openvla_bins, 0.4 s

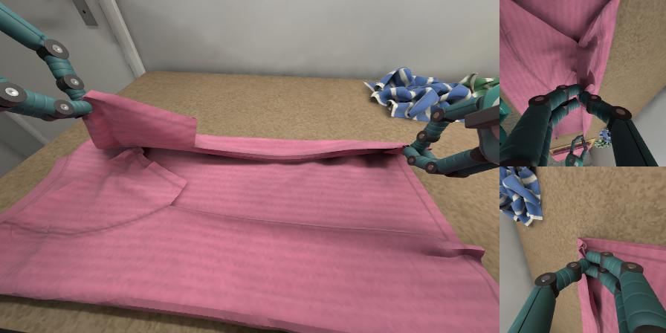R 277 -35 271, 7 9 99, -7 99 -8, 0, tips 0 2 142, 12 13 145, -12 10 145. L -215 -83 206, 36 45 82, 7 -89 46, 0, tips 0 3 146, 12 -9 147, -12 -10 147. Base. Head 6 49. Camera 1040, 0 -66 -75

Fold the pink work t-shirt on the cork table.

127 139 126 139 128 128 0 128 128 128 128 128 128 128 128 128 124 165 127 137 136 121 0 128 128 128 128 128 128 128 128 128 128 128 128 128 128
